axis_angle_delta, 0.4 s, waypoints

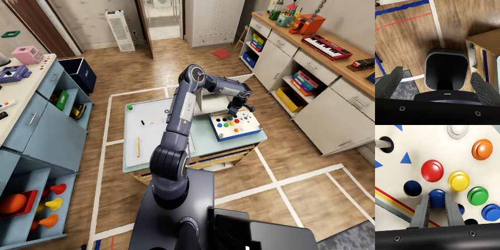R -251 -618 71, 0 0 -100, 45 89 0, 23. L 425 132 376, 0 0 -100, 0 -100 0, 110. Base. Head -83 57. Camera -20 -70 754, 7 -55 -83, -99 -12 0

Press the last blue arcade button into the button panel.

right position: 0.0 0.0 0.3; rotation: 0.99 0.04 -0.15 0.2; gripper: 0.0
left position: -0.1 -0.1 0.1
base: 0.0 0.0 0.0
head: 0.1 0.0
